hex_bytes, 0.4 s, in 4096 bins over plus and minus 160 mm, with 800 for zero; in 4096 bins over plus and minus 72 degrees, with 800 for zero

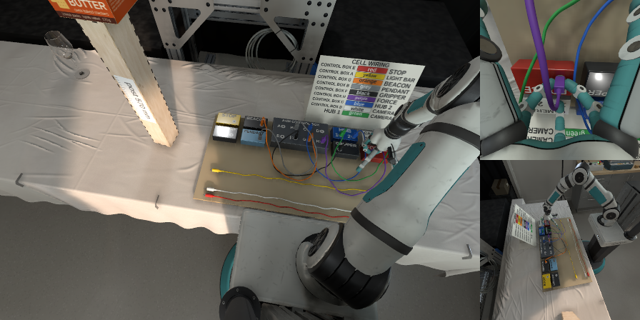R 563 804 466, 5 100 3, -47 -1 88, 111, tips 0 -118 127, 112 -37 129, 10 8 142, -35 48 147, -11 -7 143. Base. Camera 870, 0 88 47, 100 0 0

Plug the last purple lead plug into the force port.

7F98077D480080080064C800800800800800800800800800800800800800800800800800800
